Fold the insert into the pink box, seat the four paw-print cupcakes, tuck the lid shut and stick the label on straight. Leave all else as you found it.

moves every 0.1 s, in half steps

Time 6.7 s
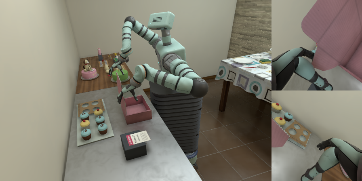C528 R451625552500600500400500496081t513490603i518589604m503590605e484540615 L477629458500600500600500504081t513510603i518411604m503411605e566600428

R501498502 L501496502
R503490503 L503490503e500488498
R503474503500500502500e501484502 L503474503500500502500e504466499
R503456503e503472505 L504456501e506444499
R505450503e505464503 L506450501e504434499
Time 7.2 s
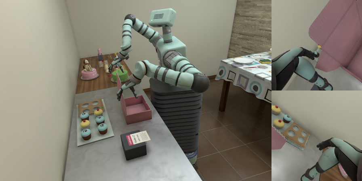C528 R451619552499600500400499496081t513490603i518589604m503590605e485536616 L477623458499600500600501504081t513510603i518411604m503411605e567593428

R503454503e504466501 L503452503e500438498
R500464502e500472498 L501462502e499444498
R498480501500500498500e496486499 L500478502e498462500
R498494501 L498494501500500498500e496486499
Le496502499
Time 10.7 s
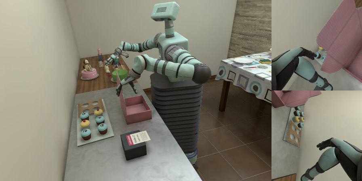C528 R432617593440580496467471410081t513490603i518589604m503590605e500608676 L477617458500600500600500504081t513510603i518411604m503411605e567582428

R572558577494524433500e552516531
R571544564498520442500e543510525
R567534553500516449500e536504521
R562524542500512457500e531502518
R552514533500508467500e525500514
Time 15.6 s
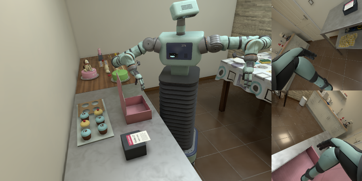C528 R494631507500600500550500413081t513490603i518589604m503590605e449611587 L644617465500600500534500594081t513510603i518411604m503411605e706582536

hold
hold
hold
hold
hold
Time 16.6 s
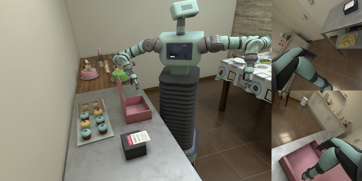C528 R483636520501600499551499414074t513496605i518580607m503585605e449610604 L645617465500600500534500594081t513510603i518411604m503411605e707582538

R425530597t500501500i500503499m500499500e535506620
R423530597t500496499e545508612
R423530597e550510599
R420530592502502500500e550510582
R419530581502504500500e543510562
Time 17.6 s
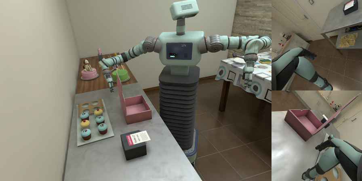C528 R435651543501600500521500402075t513495604i517580607m503584605e461616630 L644616466500600500534500594081t513510603i518411604m503411605e706582537

R390512435500550502500
R392512435500550502500
R392514437499550504500
R396512438499548504500
R405510442500544502500
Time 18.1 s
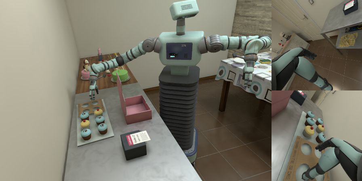C528 R405655526501600500477500403075t513495604i517580607m503584605e453617608 L644616466500600500534500594081t513510603i518411604m503411605e706582537

R428506456500534502500
R456502471499522504500
R479498485499512504500
hold
hold
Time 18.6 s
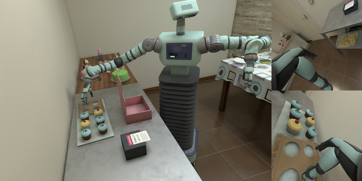C528 R397656520500600500463500407075t513495604i517580607m503584605e451616597 L644616465500600500534500594081t513510603i518411604m503411605e707582538

hold
R500498500
hold
R502504500
R502516500
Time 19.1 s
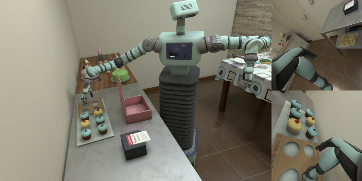C528 R397658520500600500463500407075t513495604i517580607m503584605e451617597 L644616465500600500534500594081t513510603i518411604m503411605e706582537

R502534500
R502552499
R502560499
R502552500
R502536500
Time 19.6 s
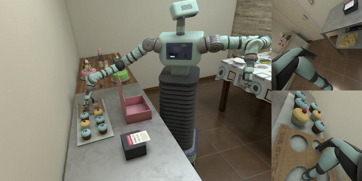C528 R397672520500600500463500407075t513495604i517580607m503584605e454622594 L644616465500600500534500594081t513510603i518411604m503411605e706582537

R502520500
R501506502
hold
Ri500506498
Ri500504498
hold
Ri500502499
hold
R502496500
hold
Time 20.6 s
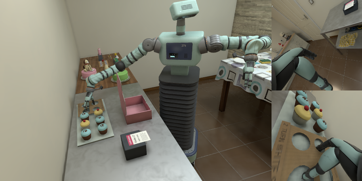C528 R397674519500600500463500407075t513495604i517580607m503584605e455623593 L644616466500600500534500594081t513510603i518411604m503411605e707582537

hold
Rt500504500i501505498m500497500
Rt500506500i501503498m500495500
Rt500506500i500503498m500495500
Rt500505500m500495500
Rt500506500m500495500
Rt500506500i500503498m500495500
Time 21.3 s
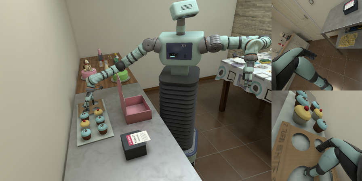C528 R397674519500600500463500407063t513503604i517580607m504577605e455623593 L644616466500600500534500594081t513510603i518411604m503411605e707582537

Rt500505500i501508498m500495500
Rt500501500m500499500
Rt500504500i500504499
Rt500506500i500498501m500499500
hold
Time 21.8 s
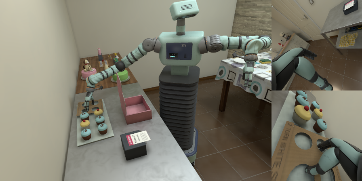C528 R397674519500600500463500407059t513509604i518585606m504574605e455623593 L644616466500600500534500594081t513510603i518411604m503411605e707582537

Ri500497501m500497500
Rt500504500m500497500
Ri500497500
hold
R502496500t500504500
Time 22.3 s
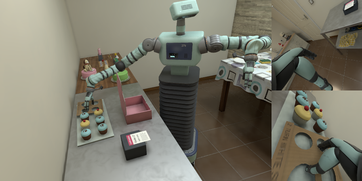C528 R397674519500600500463500407055t513510604i518582606m504573605e455623593 L644616466500600500534500594081t513510603i518411604m503411605e707582537

R502488500t500505500m500497500
R501472502
R501444502e492486508
R503418503500496500500i500497501
R511396507500488500500
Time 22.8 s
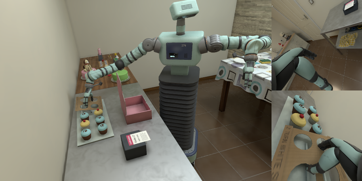C528 R397663519500600500464500407053t513512605i518582606m504571605e453620595 L644616465500600500534500594081t513510603i518411604m503411605e707581538

R520382513502480500500
R529376517501472502500
R536376521501464502500
R538376521502460500500
R538376521502458500500
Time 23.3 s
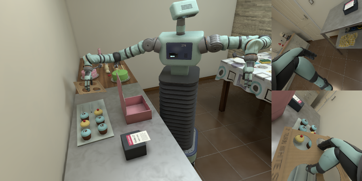C528 R405630524497600501491501400052t513511605i518582606m504571605e447604603 L644616466500600500534500594081t513510603i518411604m503411605e706581537

R538376521501460502500
R540378522501460502500
R549390520502460500500e492442500
R562406515502460500500e496452501
R584436508501460502500
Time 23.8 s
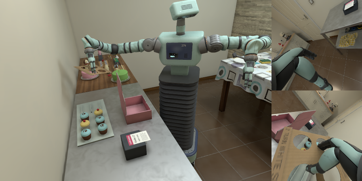C528 R417601528494600501528503404052t513511605i518582606m504571605e445588605 L644616466500600500534500594081t513510603i518411604m503411605e706581537

R607464501501460502500
R620484496502458500500
R627494495502458500500
R629496494502460500500
R631498493502460500500e497496487
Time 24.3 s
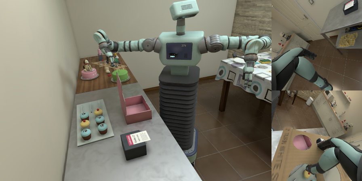C528 R446596527490599500559506419052t513511605i518582606m504571605e445584607 L644616466500600500534500594081t513510603i518411604m503411605e706581537

R631498493502460500500e494498472
R629498492500460500500
R625502493500460498500
R615510491502464499500
R590534487500472498500
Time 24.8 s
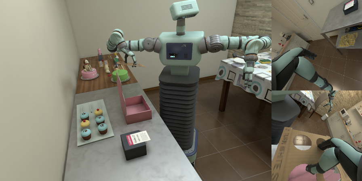C528 R483598525487599499585510448052t513511605i518582606m504571605e443581596 L645617465500600500534500594081t513510603i518411604m503411605e706582537

R562562482499480498500e502558447
R532590477499488498500e506582465
R510610474e515592479
R501620471e521596491
R498618473e528594494
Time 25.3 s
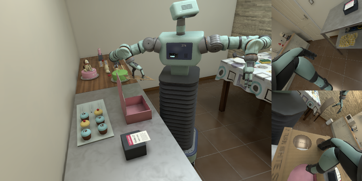C528 R491624517489599497590509457052t513511605i518582606m504571605e446602588 L644616465500600500534500594081t513510603i518411604m503411605e706581537

R500616475e532590495
R500606475e534578496
R498580481e530558497
R499550487e521538499
R499524496
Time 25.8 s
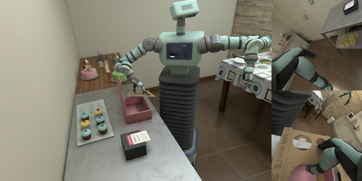C528 R491649511489599497590509457052t513511605i518582606m504571605e453621587 L645617465500600500534500594081t513510603i518411604m503411605e706582537

hold
R500498502
hold
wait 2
R498498501507500504500
R495498503515500506500
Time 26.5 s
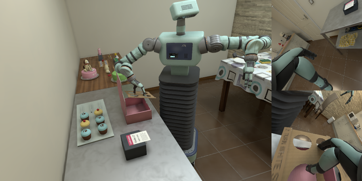C528 R491650511487599499590511457052t513511605i518582606m504571605e453621586 L645616466500600500534500594081t513510603i518411604m503411605e707582537

R489504502525502508500
R487512501531502509500
R485526501527500508500
R486534499517500506500
R490530500
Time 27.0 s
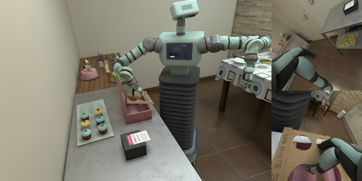C528 R487656512481596521588527461052t513511605i518582606m504571605e452616578 L645617465500600500534500594081t513510603i518411604m503411605e706582537

R493518502
R497506503
R500500502
hold
hold
hold
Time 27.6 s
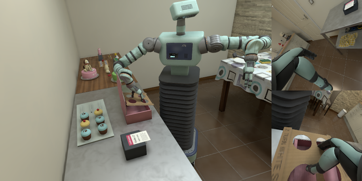C528 R487659512480596522588527461052t513511605i518582606m504571605e453617578 L645617465500600500534500594081t513510603i518411604m503411605e706582537

hold
R499500504
hold
R500498502
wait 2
Rt501503500i500498500
Rt500501500i500499500
Rt500499500i500501500m500501500
Rt500499500i500502500m500502500
Rt500498500i500502500m500503500
Rt500497500i500502500m500503500
